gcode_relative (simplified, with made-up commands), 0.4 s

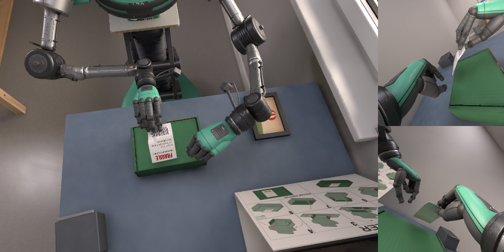R 561 14 992, 91 2 -41, 41 1 91, 0, tips 15 40 124, 22 50 126, 4 52 125, -12 45 121, -27 49 110. L 640 110 959, 18 -44 -88, -34 81 -48, 3, tips 15 -34 124, 16 -60 125, 6 -44 74, -10 -40 66, -22 -39 59. Base. Camera 844 66 1626, -40 6 -92, 15 99 0

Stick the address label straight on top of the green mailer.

T1 G91 G1 X-1.1 Y1.5 Z-0.2
T2 G91 G1 X0.0 Y0.3 Z0.2 A0.0 B0.0 C0.0 S3.2
